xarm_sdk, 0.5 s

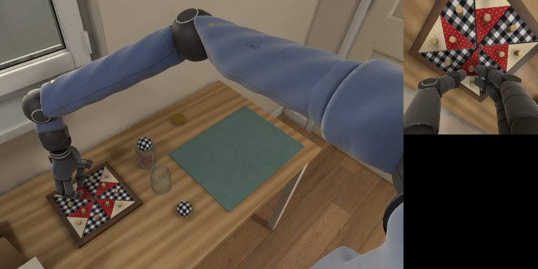R 863 -222 812, 0 0 -100, -30 95 1, 16, tips 0 -21 177, 15 18 178, -15 18 178. Camera 266 100 1691, 29 -63 -72, -88 -47 6
arm.set_servo_cartesian([863.5, -221.7, 811.5, 179.7, -0.1, -162.5])
arm.set_gripper_position(92)
arm.move_thumb(0.0, -21.2, 177.0)
arm.move_index(15.2, 18.0, 178.1)
arm.move_middle(-15.2, 17.7, 178.2)

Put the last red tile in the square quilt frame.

arm.set_servo_cartesian([837.1, -222.6, 908.0, 179.6, -0.2, -162.5])
arm.set_gripper_position(278)
arm.move_thumb(0.0, -36.9, 176.8)
arm.move_index(15.2, 35.1, 178.1)
arm.move_middle(-15.2, 35.3, 178.2)
